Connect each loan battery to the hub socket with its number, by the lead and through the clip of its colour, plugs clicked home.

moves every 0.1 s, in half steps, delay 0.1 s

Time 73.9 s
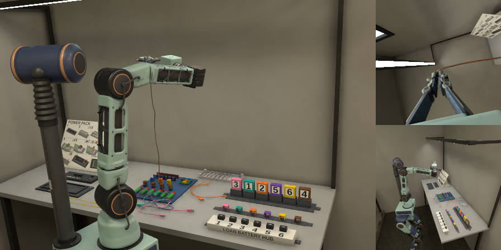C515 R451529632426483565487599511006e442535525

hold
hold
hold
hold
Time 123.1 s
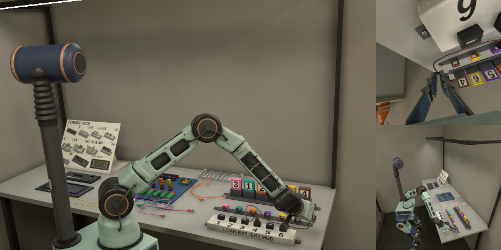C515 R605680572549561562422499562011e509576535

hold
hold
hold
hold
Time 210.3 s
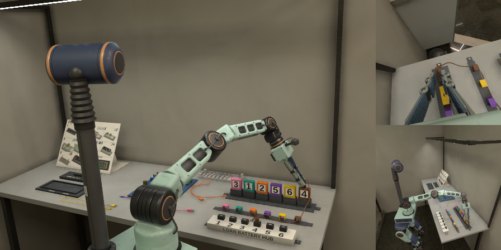C515 R609663623548585477456501410017e513605578

R477446511
R475442507500498500500
R473442500502490501500
R467448489502482504500
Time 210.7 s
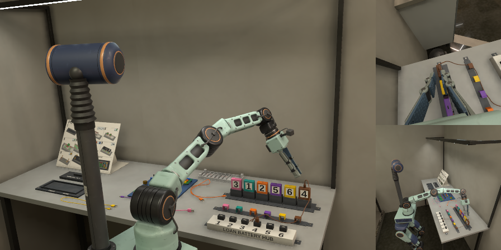C515 R604651625549585478457501410017e506595578

R462464477500472506500
R460484470501464508500
R451496459501454511500
R441502446501444514500
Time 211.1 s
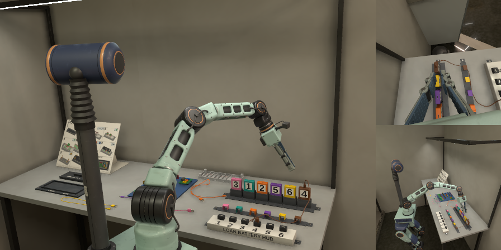C515 R596645620548587491480501402017e491573572

R429508438500432516500
R426508435495428517500
R429508435493428517500
R434508439491430516500
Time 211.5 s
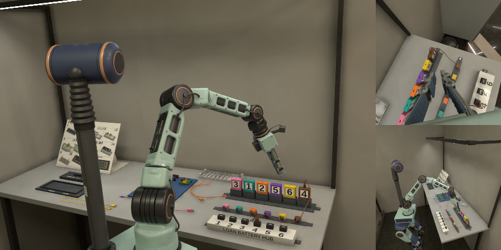C515 R580646607537592513531501405017e487550549

R439508442491434516500
R443508447490436515500
R455506458491448511500
R471504472493466508500
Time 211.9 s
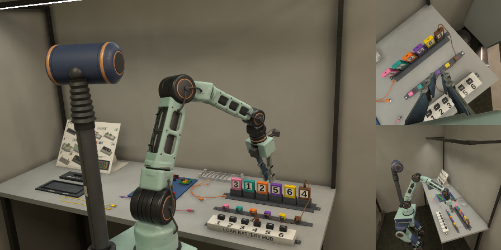C515 R567648595519596521573500431017e488543535

R483504486495482506500
R494504495497494503500
hold
hold
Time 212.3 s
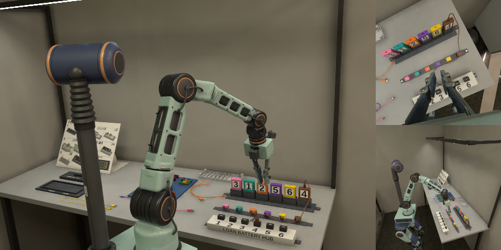C515 R564648592514597521581501441017e489543533

hold
hold
hold
hold
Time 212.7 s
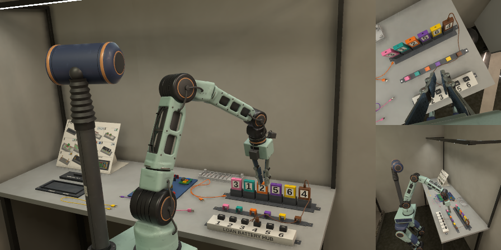C515 R564648592514597521580501441017e489543534

hold
hold
hold
hold
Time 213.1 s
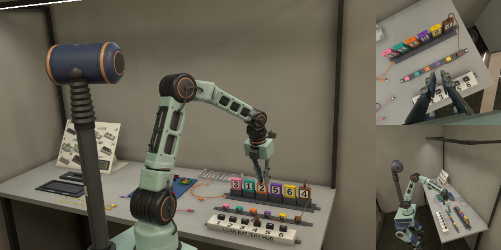C515 R564648592514597521580501440017e489543534

hold
hold
hold
hold
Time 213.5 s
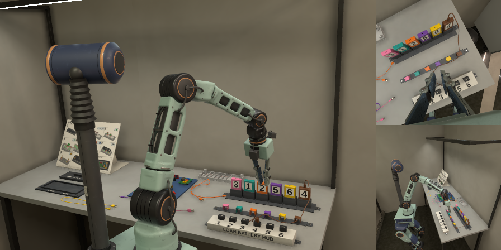C515 R564648592514597521580501440017e489543534

hold
hold
hold
hold
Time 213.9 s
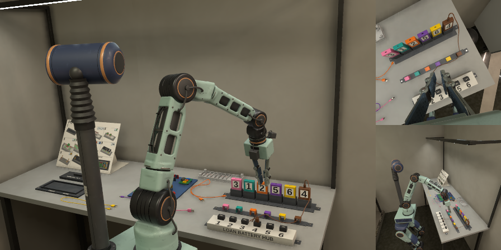C515 R564648592514597521580501440017e489543534

hold
hold
hold
hold
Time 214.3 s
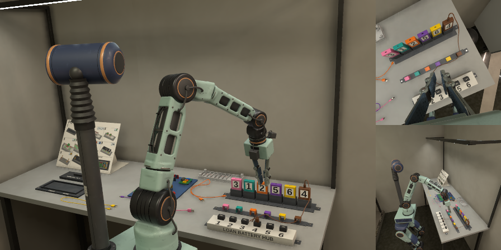C515 R564648592514597521580501440017e489543534

hold
hold
hold
hold
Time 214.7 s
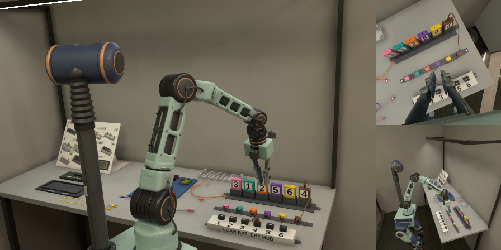C515 R564648592514597521580501440017e489543534

hold
hold
hold
hold
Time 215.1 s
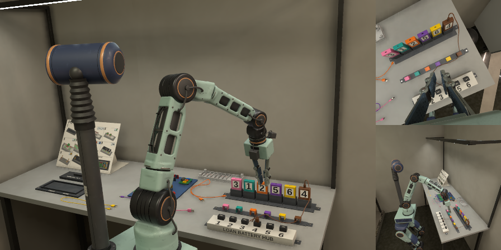C515 R564648592514597521580501440017e489543534

hold
hold
hold
hold
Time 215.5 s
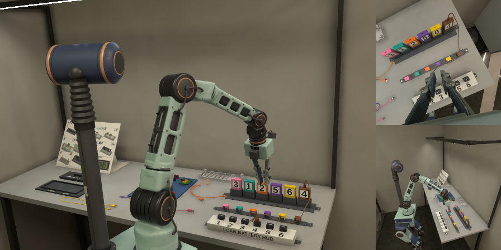C515 R564648592514597521580501440017e489543534

hold
hold
hold
hold
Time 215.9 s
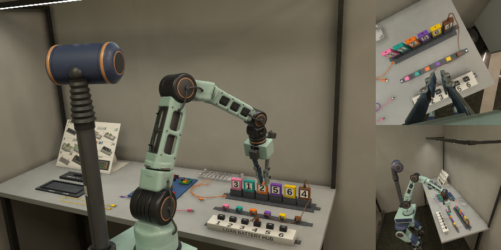C515 R564648592514597521580501440017e489543534

hold
hold
hold
hold
